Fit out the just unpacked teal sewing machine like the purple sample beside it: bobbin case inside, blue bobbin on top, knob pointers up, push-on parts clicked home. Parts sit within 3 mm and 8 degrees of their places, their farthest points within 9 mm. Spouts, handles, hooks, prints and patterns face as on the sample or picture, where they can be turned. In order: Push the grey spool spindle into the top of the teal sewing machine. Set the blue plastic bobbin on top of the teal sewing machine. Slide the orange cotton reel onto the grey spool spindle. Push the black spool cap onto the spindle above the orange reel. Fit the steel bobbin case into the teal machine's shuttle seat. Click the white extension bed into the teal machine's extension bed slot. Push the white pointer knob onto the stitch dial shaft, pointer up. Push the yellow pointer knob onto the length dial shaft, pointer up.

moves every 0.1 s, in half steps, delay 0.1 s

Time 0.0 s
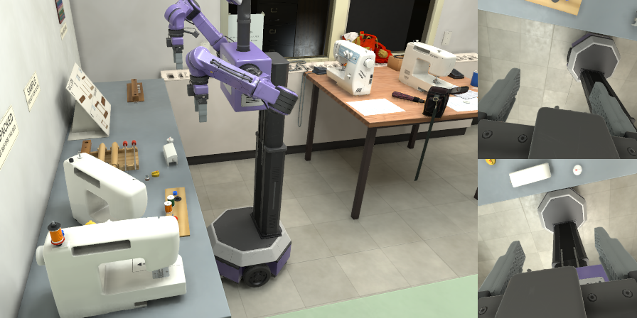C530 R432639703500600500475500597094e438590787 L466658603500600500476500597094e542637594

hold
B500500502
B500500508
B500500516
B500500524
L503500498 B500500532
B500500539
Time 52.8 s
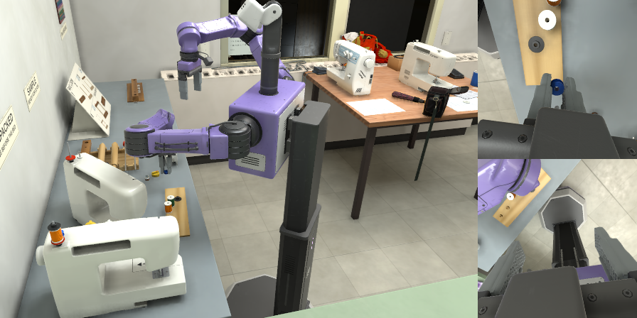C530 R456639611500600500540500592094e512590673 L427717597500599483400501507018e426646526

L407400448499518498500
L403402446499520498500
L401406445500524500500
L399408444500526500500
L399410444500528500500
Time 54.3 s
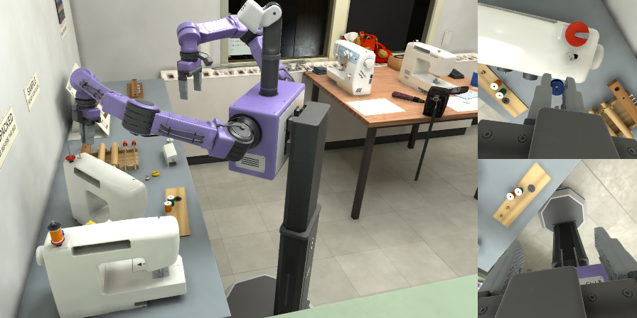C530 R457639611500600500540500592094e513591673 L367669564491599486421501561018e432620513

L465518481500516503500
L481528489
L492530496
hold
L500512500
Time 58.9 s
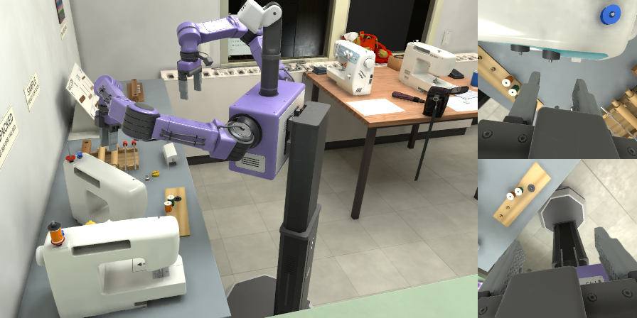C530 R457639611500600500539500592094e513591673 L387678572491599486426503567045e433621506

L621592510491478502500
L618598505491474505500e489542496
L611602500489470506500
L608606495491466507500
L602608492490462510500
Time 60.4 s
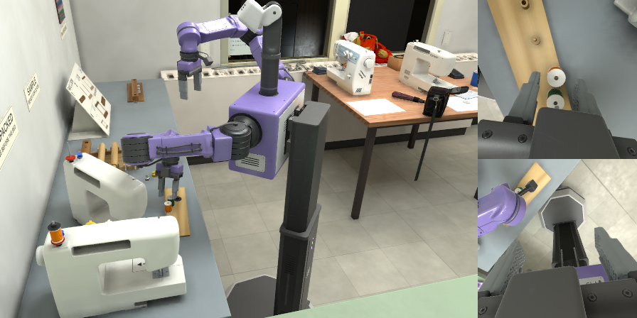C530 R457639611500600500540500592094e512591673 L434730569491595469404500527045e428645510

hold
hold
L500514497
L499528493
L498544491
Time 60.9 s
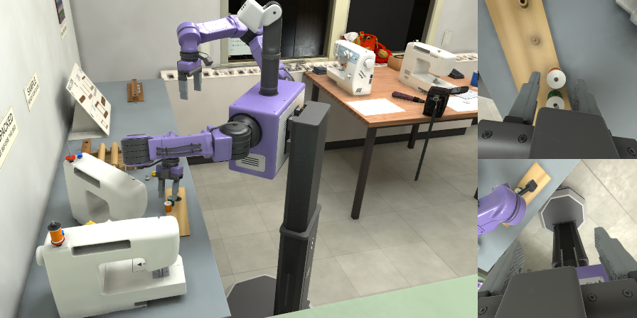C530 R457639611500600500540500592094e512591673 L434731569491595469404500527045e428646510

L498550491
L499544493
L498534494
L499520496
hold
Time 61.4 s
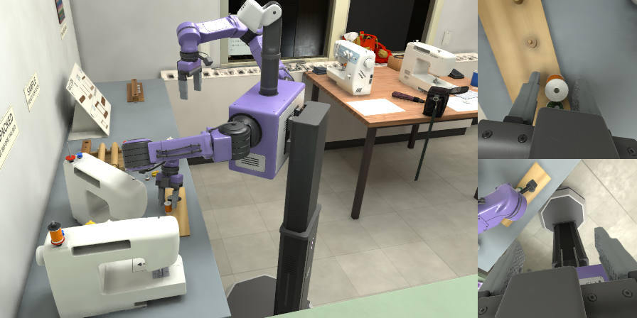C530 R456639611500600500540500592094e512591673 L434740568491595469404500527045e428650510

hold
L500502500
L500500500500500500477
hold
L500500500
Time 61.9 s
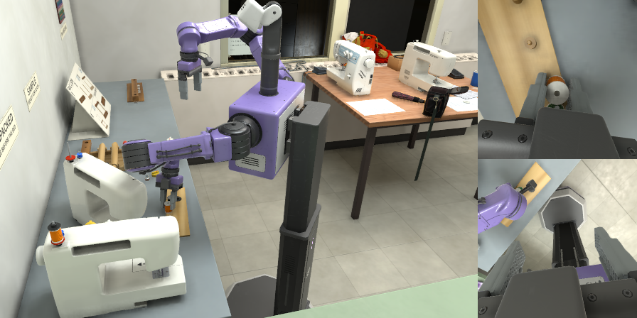C530 R457639611500600500540500592094e512591673 L434741567491595469404500527027e428650510

hold
hold
L500500500500500500495
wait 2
L500482500
L500460500
L497426500
L494400499
L483378498
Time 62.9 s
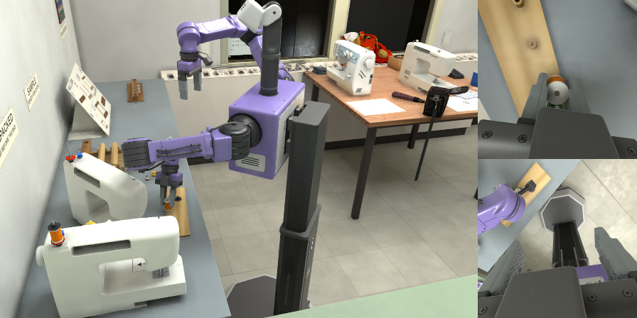C530 R456639611500600500540500592094e512591673 L434736567491595469404500527027e428647509

L474364495e514432469
L460360491497504500500
L447360488496508498500
L436364486496514498500
L425368485496518498500
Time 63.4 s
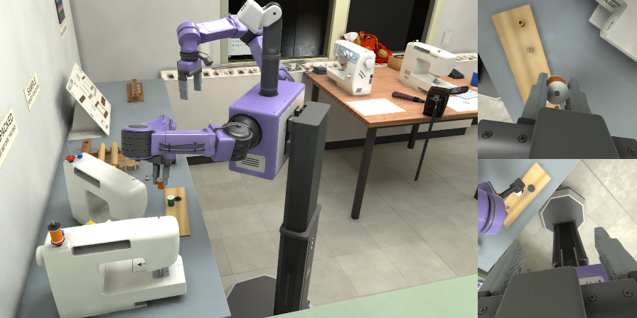C530 R457639611500600500540500592094e513591673 L428710566491595469404500528027e431634503

L417374484496522498500
L410380481496526498500
L404386481496530498500
L397390481497534500500
L391394481497536500500
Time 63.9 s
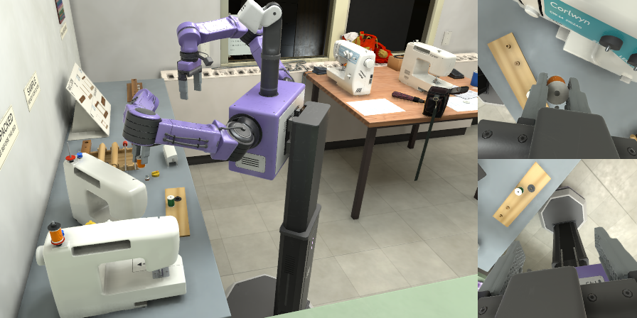C530 R457639611500600500540500592094e513591673 L411685563487594468410502543027e436620499

L388398480500538500500
L383404480500540500500e511472507
L378410480503542500500
L374416478503542500500
L372422478504544502500
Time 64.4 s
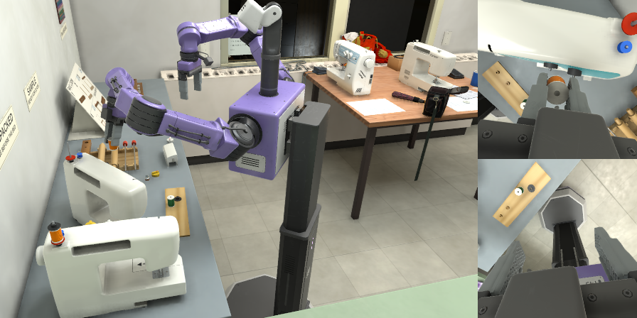C530 R457639611500600500539500592094e513591673 L389665559481594472424503564027e439613500

L373430480502542503500
L377440482504538505500
L389456485502528503500
L405472488502518503500
L430494491
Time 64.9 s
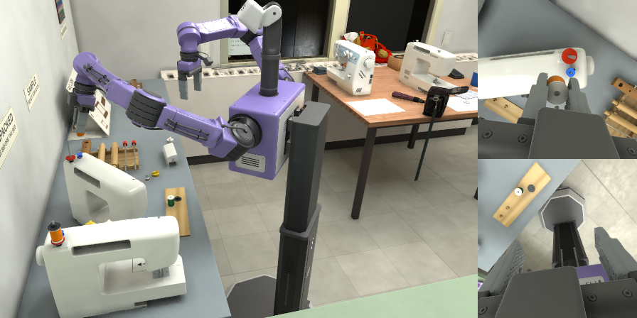C530 R457639611500600500540500592094e513591673 L364651555474595481443501582027e438611507

L454512496
L476524498
L489528499
L497520500
hold
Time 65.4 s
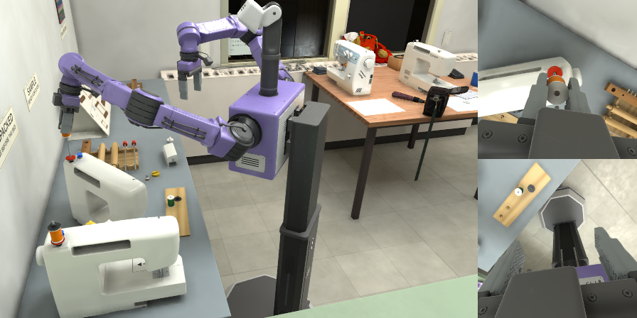C530 R456639611500600500540500592094e513591673 L355653554472595482446500584027e435613512

hold
hold
hold
L500510500
L500520500
L500526500
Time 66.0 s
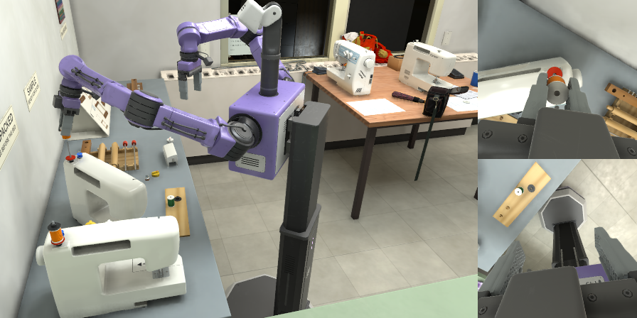C530 R457639611500600500540500592094e513591673 L355654554472594482446500584027e435613512

L500526500
L500522500
L500522500
L501530502
L501542502
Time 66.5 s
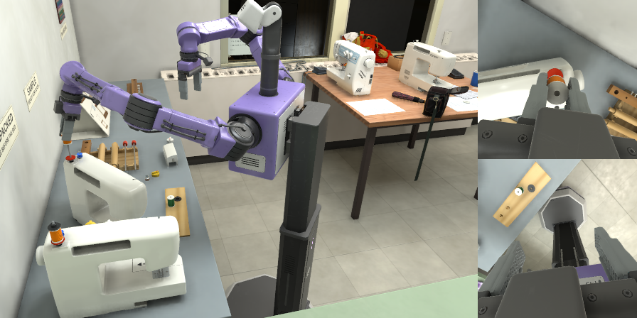C530 R456639611500600500540500592094e513591673 L354659554472594482446500584027e434615510

L500556500
L500562500
L502556499
L503542500
L503524500
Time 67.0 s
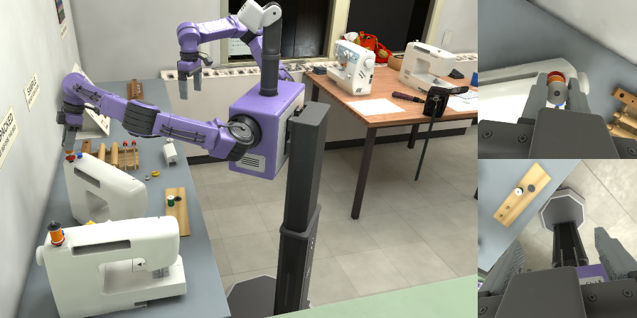C530 R456639611500600500539500592094e513591673 L354669554472594482446500584027e433619509

hold
L500504500
hold
hold
hold
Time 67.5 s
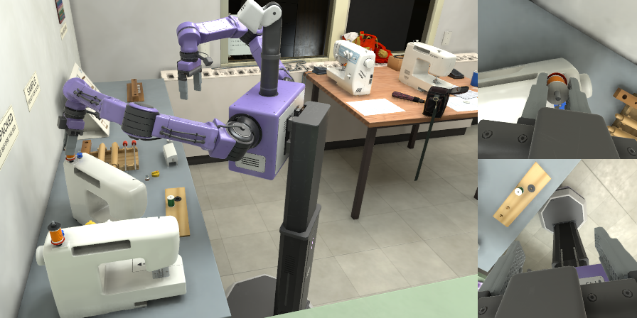C530 R456639611500600500540500592094e513591673 L355673554472595482446500584027e433621508

L501500502500500500510
L500500500500500500509
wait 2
L500490500
L501474502
L504458502
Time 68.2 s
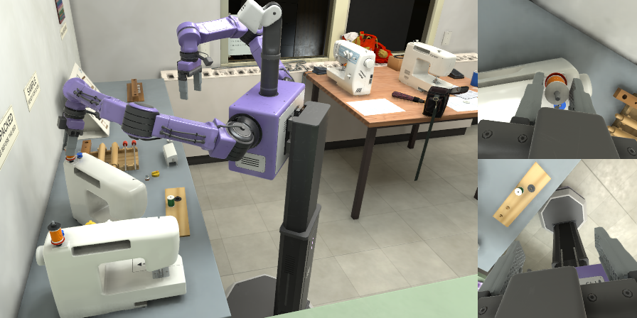C530 R456639611500600500540500592094e513591673 L355673554472595482446500584036e433621508

L507454502
L520460510
L539474521
L567496534499496498500
L596516545498488494500e508494484
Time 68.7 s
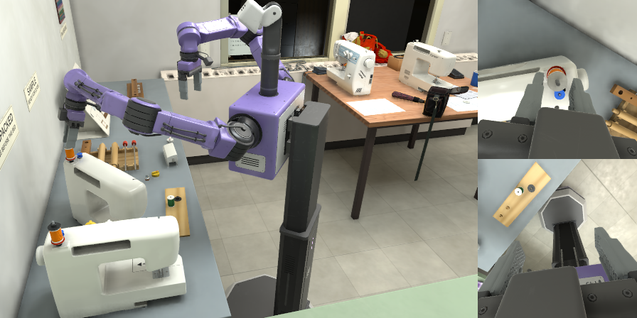C530 R456639611500600500540500592094e513591673 L357665555472594482446500584036e434617508

L616534552497478492494
L625548557495470491500
L628558558494466492500
L627566556494462492500
L626574554494460492500
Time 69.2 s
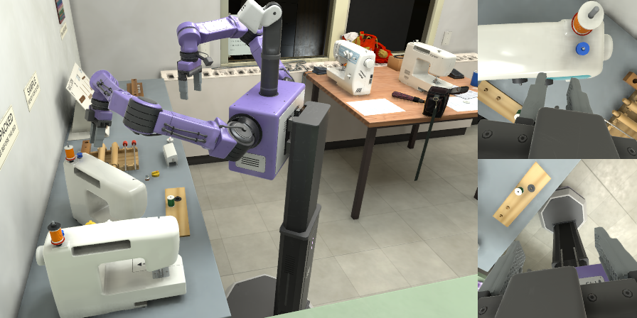C530 R457639611500600500540500592094e513591673 L378671565479595477435504576030e435616507

L623580551495458494500
L622584550496458495500
L619586549496456498500
L615590547496456498500
L612594547496456501500e476556544
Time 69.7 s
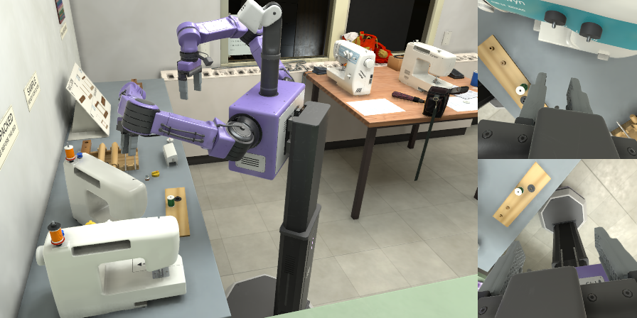C530 R457639611500600500540500592094e513591673 L402687575489595469417508555030e432620513

L608600545497458502500e476568544
L606604542499458506500
L601608538501458507500
L597612536502458509500
L589612533503460508500
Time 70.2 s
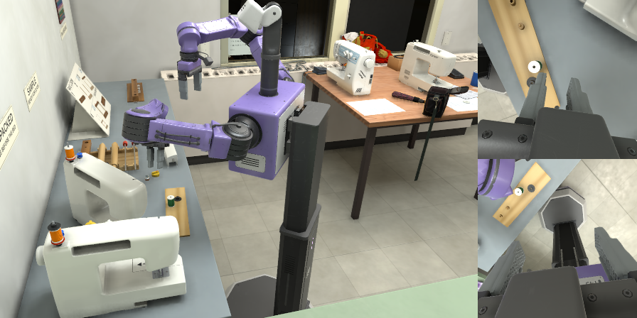C530 R456639611500600500540500592094e513591673 L424707584497594465404507528030e427633522

L578610528503464508500
L562600521503470508500
L545586513503476508500
L529568505504484505500
L516550501502490503500
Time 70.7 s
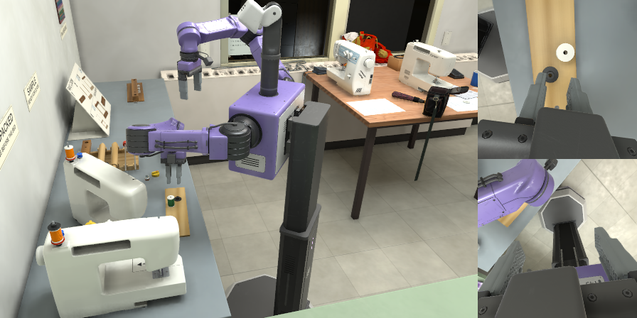C530 R456639611500600500539500592094e513591673 L438728589500594466400501505030e426648530

L506534498
hold
hold
hold
hold
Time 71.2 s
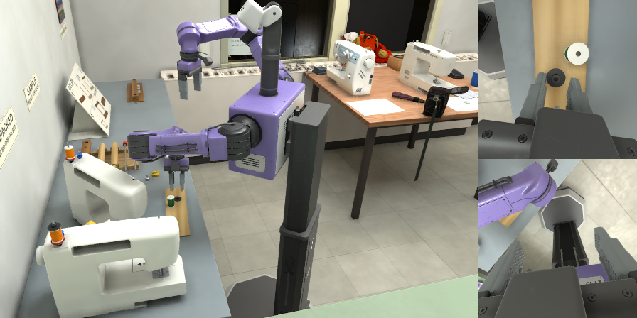C530 R456639611500600500539500592094e513591673 L440735589500595467400500500030e426652530

L500512497
L501526494
L499540493
L499544493
L499540493
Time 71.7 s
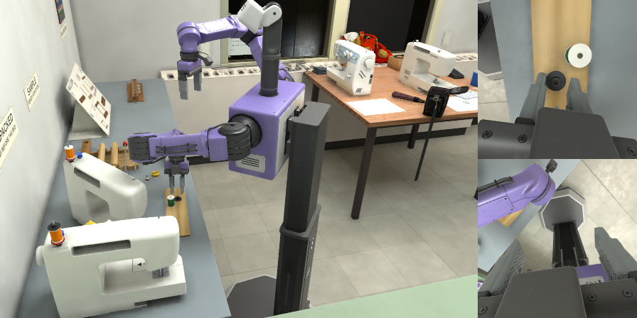C530 R457639611500600500540500592094e513591673 L440739589500595467400500501030e427654530

L501530494
L500518497
L502510499
hold
hold
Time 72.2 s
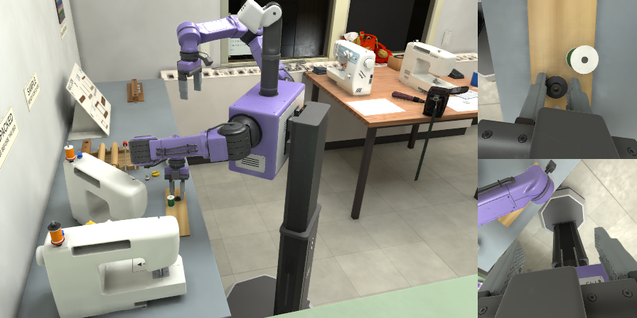C530 R457639611500600500540500592094e513591673 L440744588500595467400500500030e427657530

hold
L500500500500500500478
hold
hold
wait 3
L500484500
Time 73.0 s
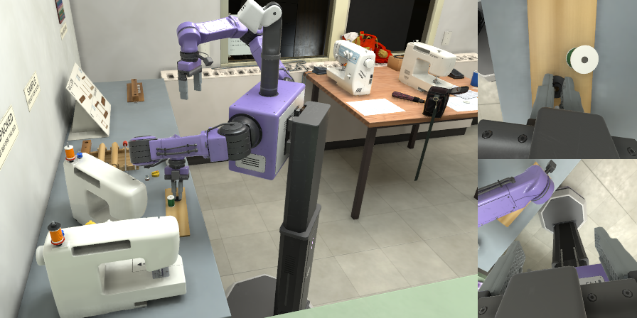C530 R457639611500600500540500592094e513591673 L440744588500595468400500500014e427657530

L499464498500502500500e497484490
L494432499502508499500e495466484
L490408497502516499500
L477386493500526497500
L463376488499534498500
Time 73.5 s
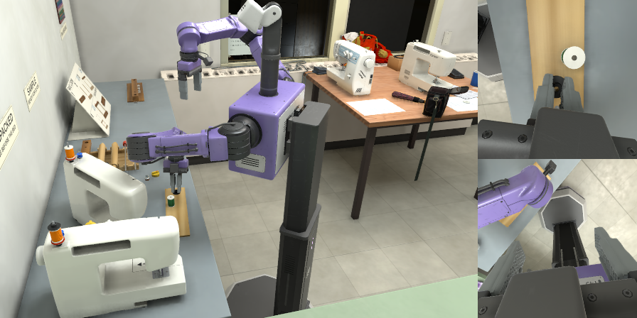C530 R456639611500600500540500592094e513591673 L439733588498595469400500506014e426653528

L445374484499538498500
L433376479499542498500
L422382474500542497500
L412388472500544497500
L407394468500544497500
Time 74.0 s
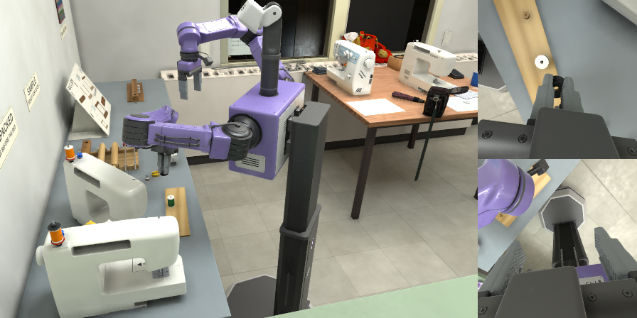C530 R457639611500600500540500592094e513591673 L427709584491595470405501532014e427635521

L400398466500546500500
L398404463500546500500
L395406463500546500500
L394410461500546500500
L391412461501546502500e522470460
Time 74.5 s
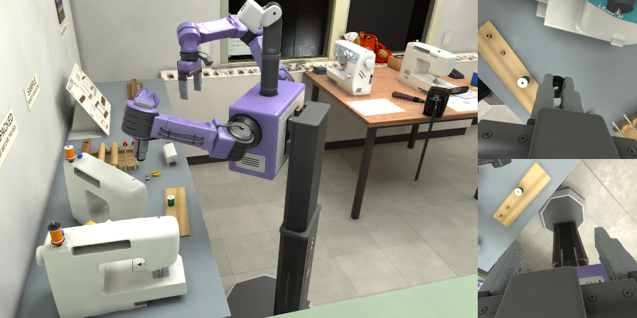C530 R457639611500600500540500592094e513591673 L407689577483595474420502560014e431622511

L388416457501544502500e519478465
L389418455501542502500
L388418453501542502500
L388420453500540503500
L389422452500538503500
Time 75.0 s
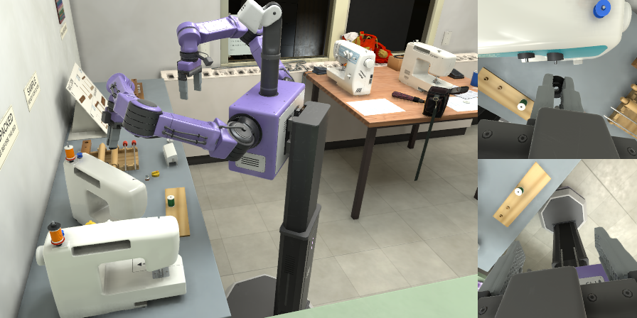C530 R456639611500600500540500592094e513591673 L385672569477595482441501581014e435617504

L388424450501536504500
L392428449501534504500
L398434450501532504500
L412446455500526503500
L425460462498522504500
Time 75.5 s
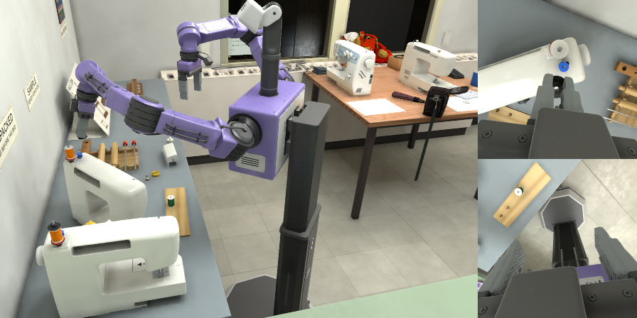C530 R456639611500600500540500592094e513591673 L364658559471595488462500592014e437614504

L445480472500516503500
L462498481500510503500
L480514490
L491520495
L499518498
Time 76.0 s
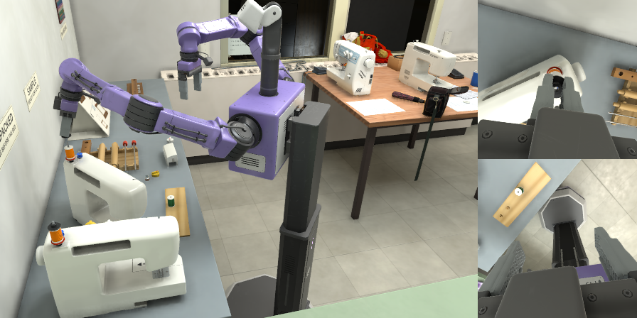C530 R456639611500600500540500592094e513591673 L354656554469595491470500595014e436615506

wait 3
L500500500
hold
L500502500
L500506500
L501510502
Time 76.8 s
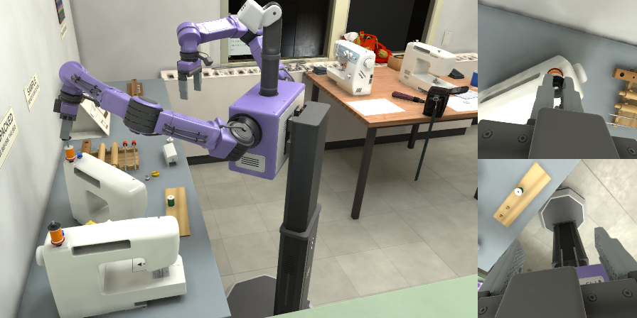C530 R456639611500600500540500592094e513591673 L354658554469595491470500595014e435616506

L501514502498500501500
L501514502
L500516500
L500514500
L500514500
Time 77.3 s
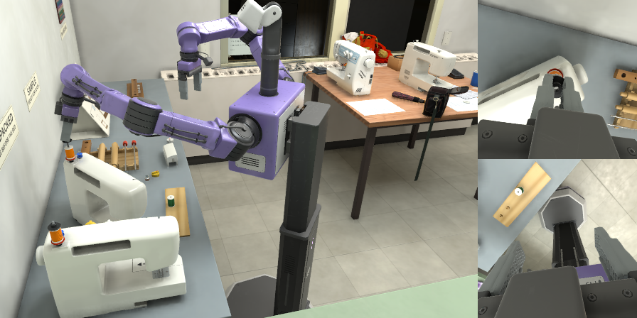C530 R456639611500600500540500592094e513591673 L354660554468594490470500595014e435616505

L500514500
L500516500
L500516500
L501516502
L501514502
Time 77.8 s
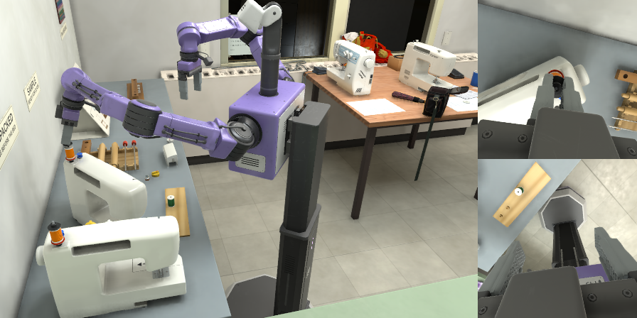C530 R457639611500600500540500592094e513591673 L354663554468594490470500595014e435618505

L501514502
L500514500
L500514500
L502516499
L500520500
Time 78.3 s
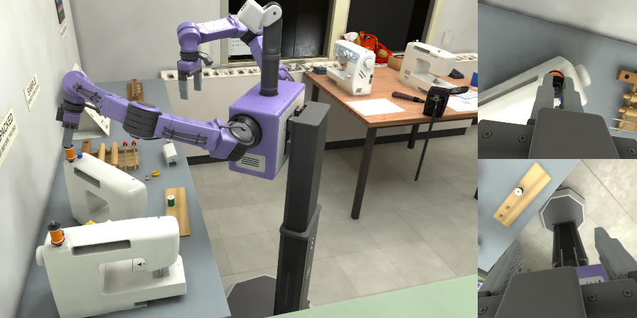C530 R457639611500600500540500592094e513591673 L354665554468594490470500595014e435618504

L500526500
L500530500
L500534500
L500538500
L500540500
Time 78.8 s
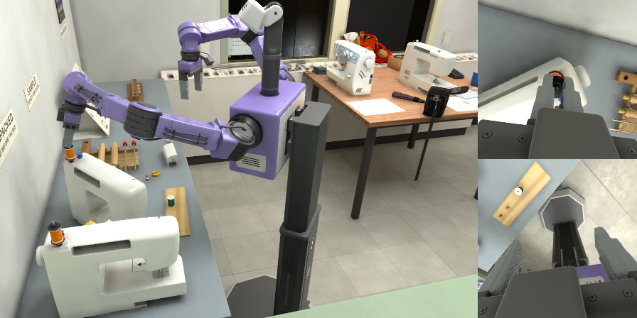C530 R457639611500600500539500592094e513591673 L354666554466594490470499595014e435619504

hold
L494504499500500497500
L496506501501500494500
hold
hold
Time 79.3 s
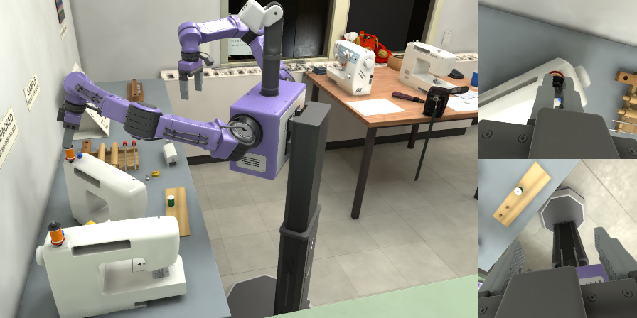C530 R457639611500600500540500592094e513591673 L354665554467594490470499595014e435619504

hold
hold
L498502501
hold
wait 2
L498500501
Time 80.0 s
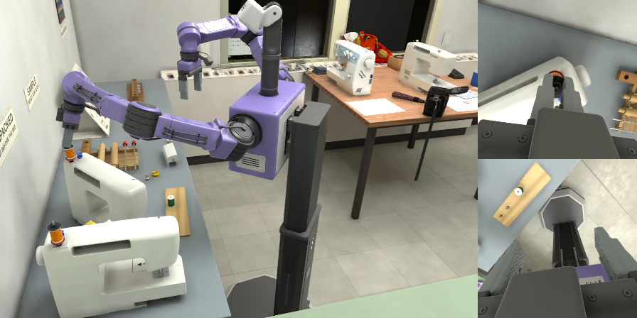C530 R457639611500600500539500592094e513591673 L354666554468594490470499595014e435618504

hold
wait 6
L500500500500500500510
L500500500500500500509
hold
hold
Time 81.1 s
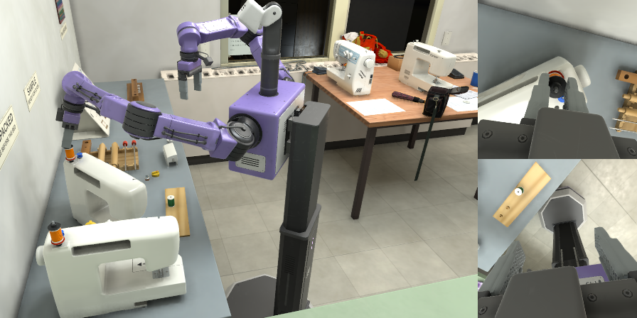C530 R457639611500600500540500592094e513591673 L354666554468594490470500595023e435618504

L500500500
L500490500
L501474502499500498500
L503446500
L503416500
L503402500
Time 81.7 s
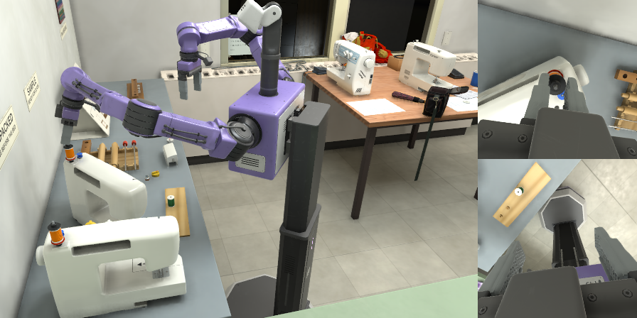C530 R456639611500600500540500592094e513591673 L354661554469594490470500595023e435617505

L501402502
L501420502
L500442500
L499462498
hold
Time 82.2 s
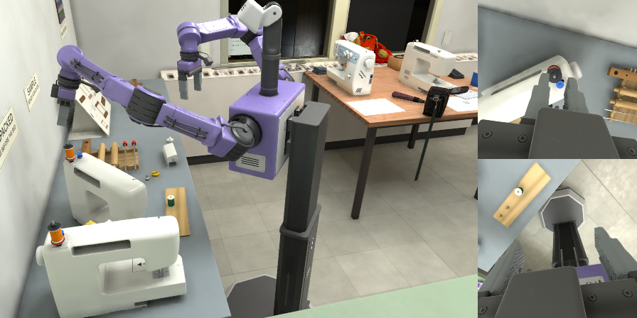C530 R457639611500600500540500592094e513591673 L354644554469594490470500595023e437610510

hold
hold
hold
hold
B500500505
B500500518
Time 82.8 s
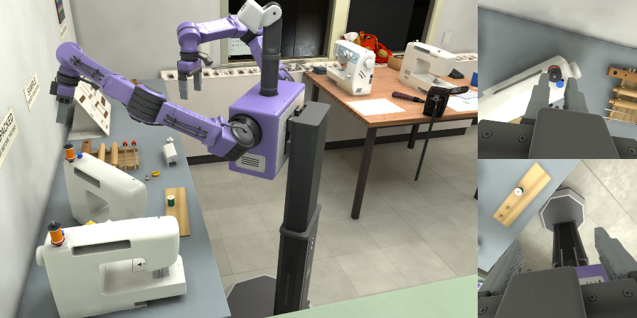C530 R456639611500600500539500592094e513591673 L354643554469594490470500595023e437609511

B500500535
R499500496 L501500494 B500500551
L500502490 B500500562
R499500493 B500500569
L501500494 B499500569
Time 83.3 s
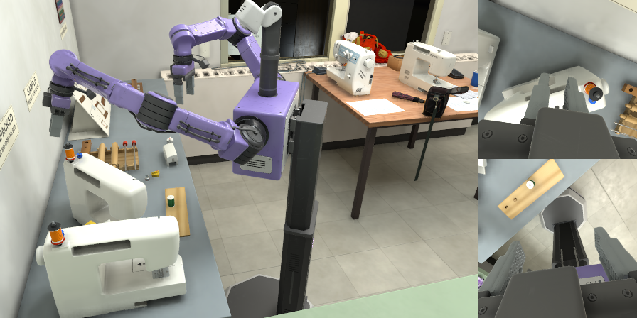C530 R451639597500600500524500597094e499591669 L360643524471594485455501589023e447609497

L503498500 B499500565
B499500556
B499500543
B499500526
L496500505
